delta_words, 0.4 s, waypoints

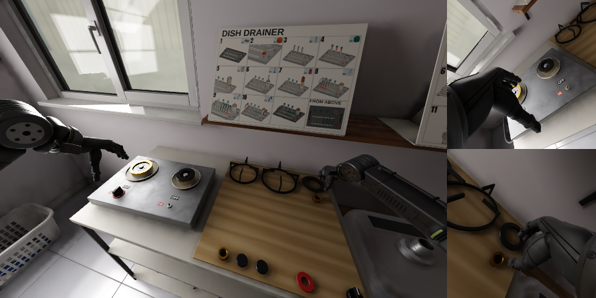R 427 479 446, 0 100 2, 24 -2 97, 46, tips 12 10 105, 20 69 105, 5 69 105, -9 34 56, -18 33 50. L -328 286 333, 0 100 0, -23 0 -97, 81, tips 13 10 103, 18 -89 104, 3 -90 105, -11 -90 102, -24 -88 86. Base. Camera 1373, 0 56 83, 100 0 0

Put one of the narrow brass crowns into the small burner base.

R left 3 up 1 away 1 tipaway 0 open 1t500500500i500500500m500500500r500500500l501500499 L left 4 down 2 away 1 tipaway 0 B499492496
